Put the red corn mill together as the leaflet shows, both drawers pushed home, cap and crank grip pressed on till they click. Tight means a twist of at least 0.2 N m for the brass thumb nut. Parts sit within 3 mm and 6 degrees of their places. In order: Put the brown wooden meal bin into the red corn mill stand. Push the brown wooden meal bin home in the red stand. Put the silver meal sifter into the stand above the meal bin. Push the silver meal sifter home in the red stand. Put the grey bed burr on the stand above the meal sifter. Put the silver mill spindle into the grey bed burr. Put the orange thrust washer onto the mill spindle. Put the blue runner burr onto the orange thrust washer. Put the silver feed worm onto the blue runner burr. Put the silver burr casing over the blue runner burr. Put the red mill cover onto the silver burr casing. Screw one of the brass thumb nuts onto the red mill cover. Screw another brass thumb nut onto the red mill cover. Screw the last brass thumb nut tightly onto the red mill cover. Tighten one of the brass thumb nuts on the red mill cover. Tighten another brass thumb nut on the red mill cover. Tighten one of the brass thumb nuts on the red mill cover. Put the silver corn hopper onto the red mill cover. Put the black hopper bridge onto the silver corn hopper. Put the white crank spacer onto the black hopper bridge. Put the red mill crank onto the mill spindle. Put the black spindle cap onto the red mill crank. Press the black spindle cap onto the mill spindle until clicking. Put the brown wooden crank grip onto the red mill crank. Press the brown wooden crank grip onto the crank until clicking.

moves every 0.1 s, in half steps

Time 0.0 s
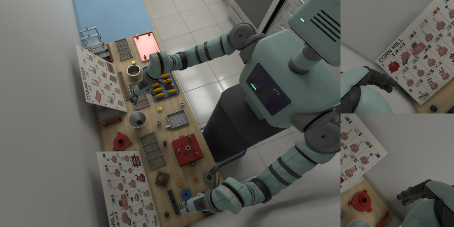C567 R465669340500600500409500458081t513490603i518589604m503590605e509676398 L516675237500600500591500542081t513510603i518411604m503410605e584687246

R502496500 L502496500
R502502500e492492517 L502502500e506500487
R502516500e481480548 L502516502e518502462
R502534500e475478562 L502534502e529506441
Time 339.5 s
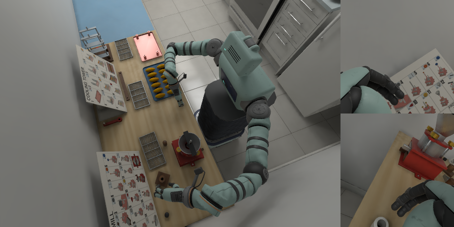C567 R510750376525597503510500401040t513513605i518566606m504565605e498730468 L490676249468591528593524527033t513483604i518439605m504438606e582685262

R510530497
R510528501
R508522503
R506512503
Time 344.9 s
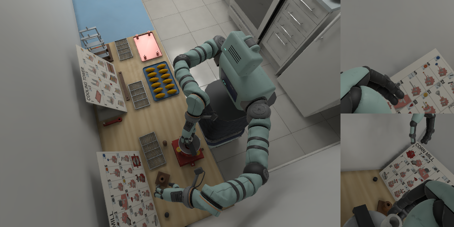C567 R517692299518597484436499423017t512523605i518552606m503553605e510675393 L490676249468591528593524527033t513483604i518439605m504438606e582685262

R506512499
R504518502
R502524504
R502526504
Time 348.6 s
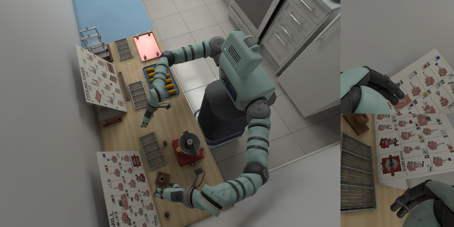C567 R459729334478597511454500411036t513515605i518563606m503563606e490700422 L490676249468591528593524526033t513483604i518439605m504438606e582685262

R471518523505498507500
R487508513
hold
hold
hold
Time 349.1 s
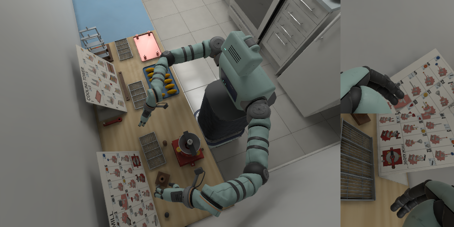C567 R456731336476596512454500411036t513515605i518563606m503563606e490701424 L490676249468591528593524527033t513483604i518439605m504438606e582685262

hold
hold
R504494504
hold
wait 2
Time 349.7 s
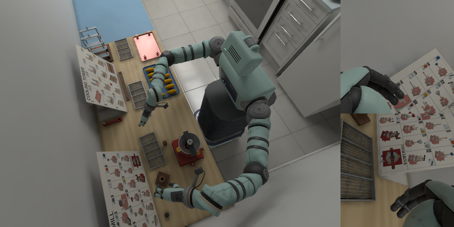C567 R456731336476596512454500411036t513515605i518563606m503563606e490701424 L490676249468591528593524526033t513483604i518439605m504438606e582685262

B504500499
B514499499
B525499499
B529499499
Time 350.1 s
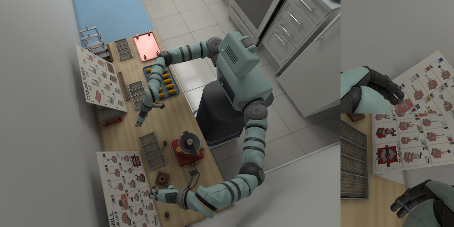C567 R449730335476596512454500411036t513515605i518563606m503563606e485701422 L483676248468591528593525526033t513483604i518439605m504438606e576685260

B523499498
B511499499
hold
hold
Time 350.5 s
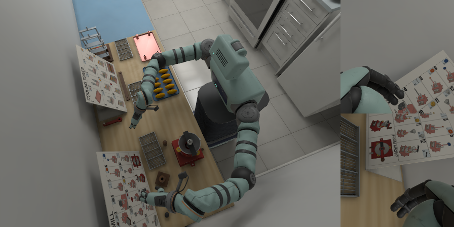C567 R445730334476596512454500411036t513515605i518563606m503563606e478701421 L478676246468591528593525526033t513483604i518439605m504438606e571685258

hold
hold
hold
hold
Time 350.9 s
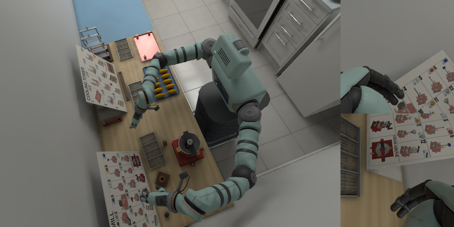C567 R444731333476596513454500411036t513515605i518563606m503563606e479701421 L477677246469591528594524526033t513483604i518439605m504438606e570685259

hold
hold
hold
Ri500501499
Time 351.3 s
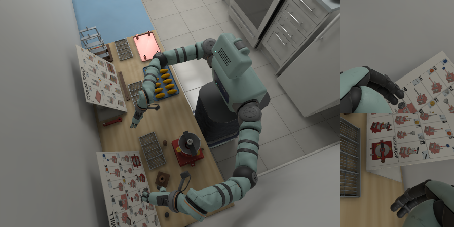C567 R445730334476596512454500411036t513515605i518563606m503563606e479701421 L478676246468591528593525526033t513483604i518439605m504438606e570685259

Rt500497500i499505500m500496498
Rt500489501i498513501m501482487
Rt500481500i496520500m501477474
Rt500479498i496520498m502479463
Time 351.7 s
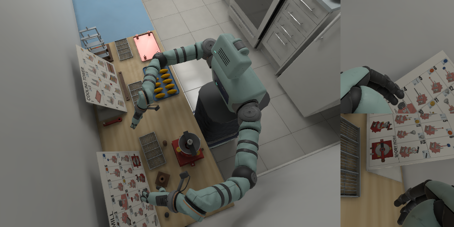C567 R445731334476596512454500411048t513501606i515580606m504543587e479701421 L478676246468591528593524526033t513483604i518439605m504438606e570685259

Rt500485497m501489473
Rm501497483
hold
Rm500500496
hold
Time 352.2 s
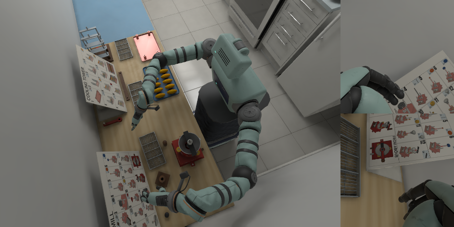C567 R445731334476596512454500411060t512490603i513588604m505537563e479701421 L478676246468591528593524526033t513483604i518439605m504438606e570685259

hold
hold
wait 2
R489506511502498502500t500510501i499495501
R474516521503496506500t500516501i499490501
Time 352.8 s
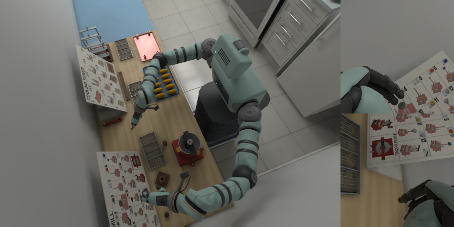C567 R443732335475596513455500411053t513495604i513585605m505536562e479702421 L478676246468591528593524526033t513483604i518439605m504438606e570685259

R458524530503496510500t500516501i500488501
R446530536505494513500t500513500i500491499
R439536542506492515500t500506500i500491499
R437540543506492515500t500502500i500501500
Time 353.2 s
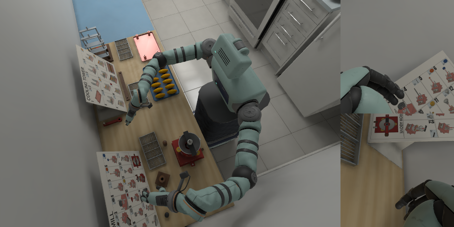C567 R430740343465592515460500409032t513509604i513572605m505536562e478706426 L478676246468591528593524526033t513483604i518439605m504438606e570685259

R443536540507494513500t500507500i500496500m500500499
R452528535505494513500t500502500m500500501
R465520526503496510500t500502500m500500501
R476514519501498506500i500499500
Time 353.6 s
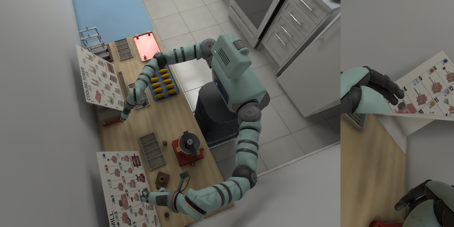C567 R419746349457589517463500407028t513512604i513569605m505536563e478710429 L478676246468591528593524526033t513483604i518439605m504438606e570685259

R489506511t500505500i500495500m500500499
Rt501500500i500498500m500500499
R502496502t500502500i500497500
Rt500498500i500500501
R500498502i500500501
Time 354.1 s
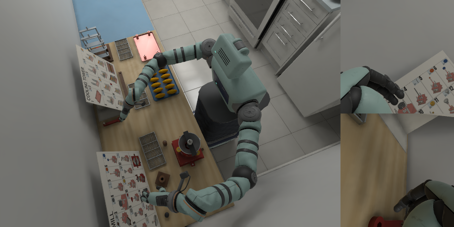C567 R418747349457588517463500407026t513513604i513567606m505536562e478711430 L478676246468591528593524526033t513483604i518439605m504438606e570685259

R486512498i500501500
R472526495502500502500i500500499
R470532495
R476532499
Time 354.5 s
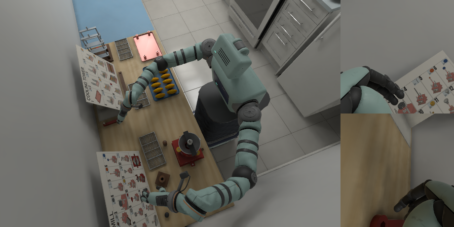C567 R412753348456588518463501407027t513512604i513567605m505536562e479713424 L478676246468591528593524526033t513483604i518439605m504438606e570685259

R481530506
R487524509
R495514508
hold
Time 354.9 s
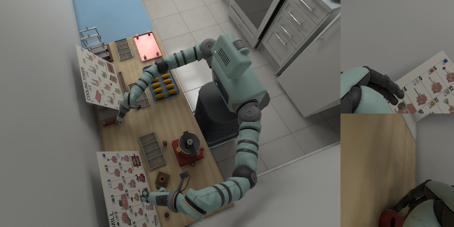C567 R409758349456588518463500407027t513512604i513567605m505536562e480715422 L478676246468591528593524526033t513483604i518439605m504438606e570685259

hold
Rt500503500i500497500
Rt500505500i500495500
hold
Rt500504500i500496500
Rt500504500i500496500
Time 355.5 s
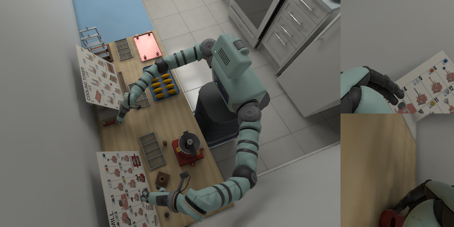C567 R409758349456588518463500407020t512517604i513562605m505536562e480715422 L478676246468591528593524526033t513483604i518439605m504438606e570685259

Rt500504500i500496500
Rt500504500i500496500m500500501
Rt501500500i500498500
Rt501504499i501496499m500501500
Rt501509498i501491498m500500498
Rt501514497i502487497m500500497
hold
R506496503t501513497i502487497m500500497
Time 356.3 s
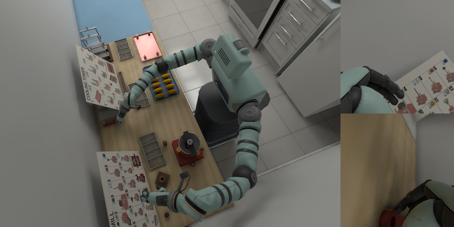C567 R409758349456588518463500407015t513520604i513559605m505536560e480715422 L478676246468591528593524526033t513483604i518439605m504438606e570685259

R524496503500504500500
R544496501500508500500t501511498i501489498m500500497
R558496500498510500500t501509498i501491498
R564496501500512500500t501511498i501489498m500500497
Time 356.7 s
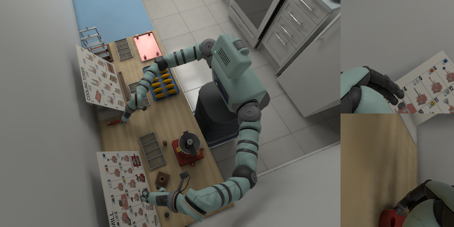C567 R419758349457588520457500410015t513520604i513559605m505536556e479717427 L478676246468591528593524526033t513483604i518439605m504438606e570685259

R566496501500514498500t501512497i501488497e498502514
R566498499500516498500t501513497i501487497m500500498
R566498499500522500500m500501498
R566498499500526500500
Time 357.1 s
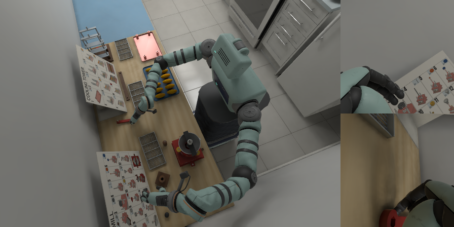C567 R433758349460588526444500417015t513520604i513559605m505537554e479718430 L478676246468591528593524526033t513483604i518439605m504438606e570685259

R566498499500526498500
R564498499500526498500
R554498500500524500500
R540498500500518500500
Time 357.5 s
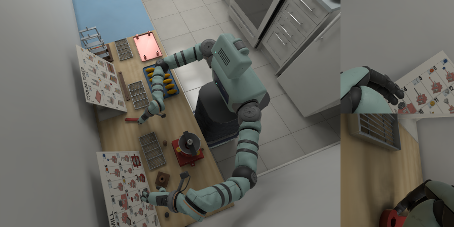C567 R446758348466588533430499428015t512520604i512559605m505537553e481721426 L478676246468591528593524526033t513483604i518439605m504438606e570685259

R522498500500510500500
Rt501508498i501491498
Rt501505499i501494499
hold
Rt501504499i501496499
Rt500502500i500499500
R502498502t499500500i500501500
Rt500499500i500501500
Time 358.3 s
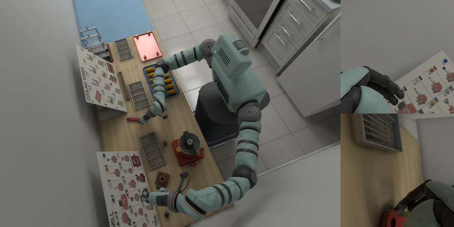C567 R448758348467588534428500430017t512519604i512560605m505537553e481721425 L478676246468591528593524526033t513483604i518439605m504438606e570685259

R502494502t500498500i500502500
R506480499500500498500t500498500i500503500
R509464495t500495500i500505500m500500501
R508462497498498498500t501493500i500507500m500499505
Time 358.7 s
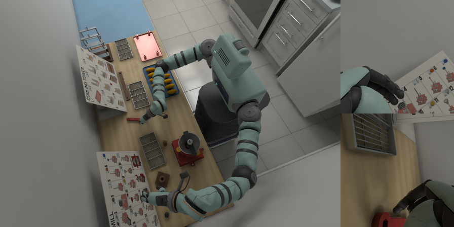C567 R449754347467588534429500430023t512515604i512564605m505537554e481720424 L478676246468591528593524526033t513483604i518439605m504438606e570685259

R504470500498494496500m500499506
R497476506497486492500t501496500m500499506
R493478509494478485500m500500505
R489482513492474483500
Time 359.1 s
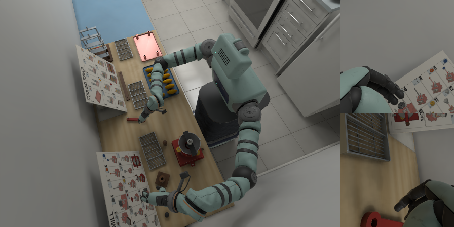C567 R448749348471592527438504421029t513510604i512568605m505536561e479717427 L478676246468591528593524526033t513483604i518439605m504438606e570685259

R489486513490474483500
R486488515490472481500
R486488515492472481500
R486488515492472483500
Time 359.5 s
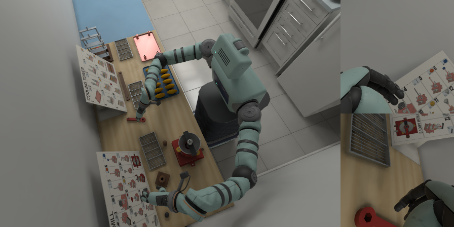C567 R445747350480597516457506410029t513510604i512568605m505536562e479717435 L478676246468591528593524526033t513483604i518439605m504438606e570685259

R486488515490472483500
R484488514490472481500
R486488515492472481500
R487488513492472483500
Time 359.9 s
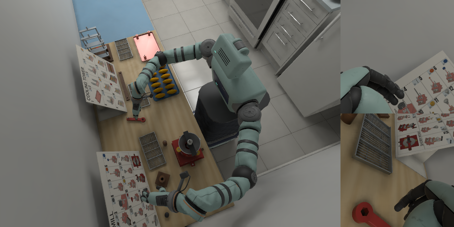C567 R442745352492600506478504403030t513510604i512568605m505536562e479717438 L478676246468591528593524526033t513483604i518439605m504438606e570685259

R487488513492474485500
R491492511493480487500
R495494508495486491500
R497494506496492496500
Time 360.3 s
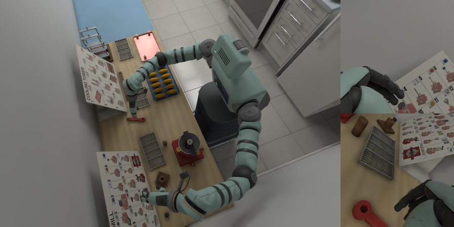C567 R440744354500600500492500400030t513510604i512568605m505536562e479717436 L478676246468591528593524526033t513483604i518439605m504438606e570685259

hold
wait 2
Rt500499500i500501500m500500501
Rt500495501i501506501m499501510
Rt500488500i503514500m499512529
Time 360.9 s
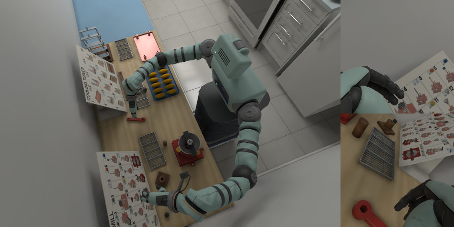C567 R440744354500600500493500400032t513509605i512570606m505536565e479717436 L478676246468591528593524526033t513483604i518439605m504438606e570685259

Rt500483499i505515499m498531539
Rt500484498i503512499m499549532
Ri503509498m499537516
Rm500523502
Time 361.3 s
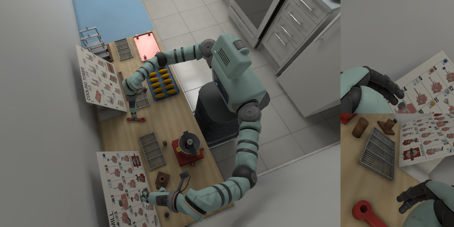C567 R440744354500600500493500400079t512491604i517588605m503578606e479717436 L478676246468591528593524526033t513483604i518439605m504438606e570685259

Rm500512499
hold
Ri500503499m500504500
hold
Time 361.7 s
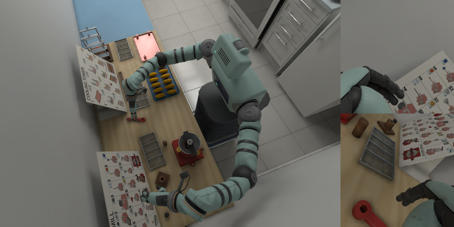C567 R440744354500600500493500400081t512489603i518586605m503589605e479717436 L478676246468591528593524526033t513483604i518439605m504438606e570685259

hold
hold
hold
hold
R499510494t500508501i500496501m500497500
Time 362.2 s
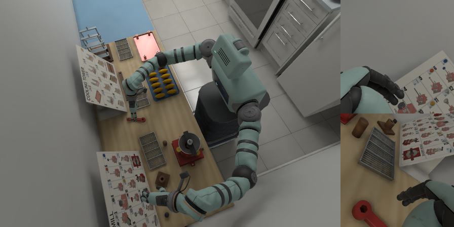C567 R440744353500600500493500400081t512490603i518588605m503589605e479717436 L478676246468591528593524526033t513483604i518439605m504438606e570685259

R498524486t500514501i500491501m500491500
R496530483t500516501i500488500m500488500
R498532486t500513500m500488500
R499532492t500513500i500492499m500488500
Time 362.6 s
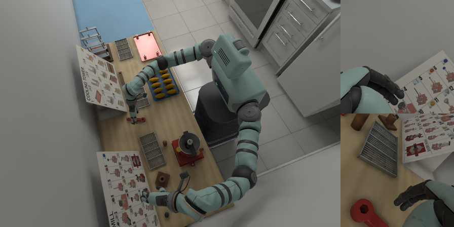C567 R439752349500600500493500400056t513507604i518575605m503576605e480720432 L478676246468591528593524526033t513483604i518439605m504438606e570685259

R500532498500498500500t500507500i500489500m500488500
R502528502t500507500i500488500m500488500
R502522504t500507500i500497500m500499500
R502512502t500501500i500499500m500499500
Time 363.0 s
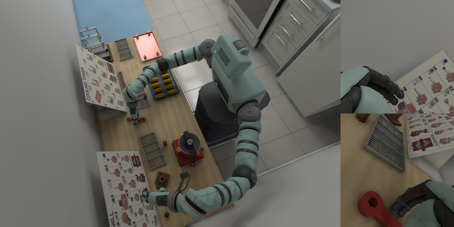C567 R438758349501600500493500400038t513516604i518566605m503566605e481723431 L478676246468591528593524526033t513483604i518439605m504438606e570685259

Rt500501500i500498500m500498500
Rt501509498i500491499m500494499
Rt502519495i500485497m500491498
Rt501518496
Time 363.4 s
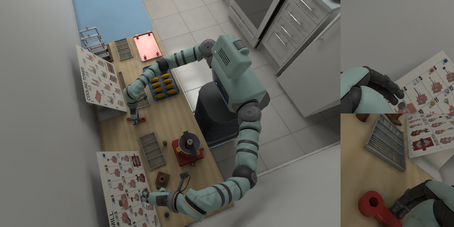C567 R438758349501600500493500400018t514527602i518555604m503559604e481724430 L478676246468591528593524526033t513483604i518439605m504438606e570685259

Rt501517495i500488497m500492498
Rt501514496i499489497m500494499
R504496502
Rt502516494i499486496m500494499
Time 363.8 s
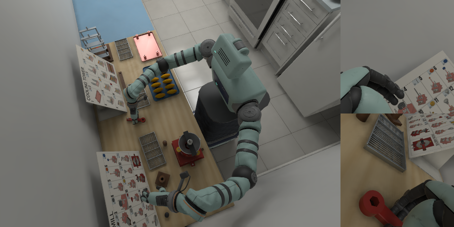C567 R438758349501600500493500400013t513529602i517554604m503556603e481724431 L478676246468591528593524526033t513483604i518439605m504438606e570685259

Rt502517494i500485496m500493499
R502494502t502517493
R502482502t502519493i500485495m501493499
R506468501500502500500t503520492i499484495m501492498
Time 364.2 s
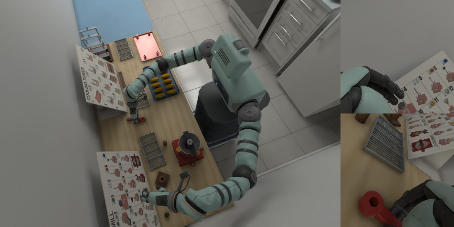C567 R439756349500600500493500400013t513528603i518553605m503554605e481723431 L478676246468591528593524526033t513483604i518439605m504438606e570685259

R514462498500506500500
R525460493500512500500
R540450482500518500500e493476507
R553440476500524500500
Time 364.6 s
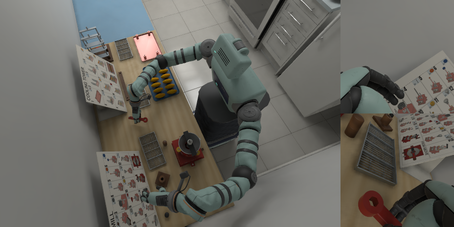C567 R445747346500600501482501402012t514528603i517553605m504553605e479719433 L478676246468591528593524526033t513483604i518439605m504438606e570685259

R564432471500528500500
R570426468500530500500
R570424468498532500500
R570426468498532500500
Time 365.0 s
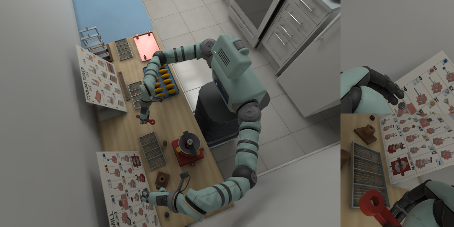C567 R460731338499600500460500409012t514528603i517553605m504553605e477709431 L478676246468591528593524526033t513483604i518439605m504438606e570685259

R570426468500532498500
R570424468500532498500
R570424468498532500500
R572424466498532500500
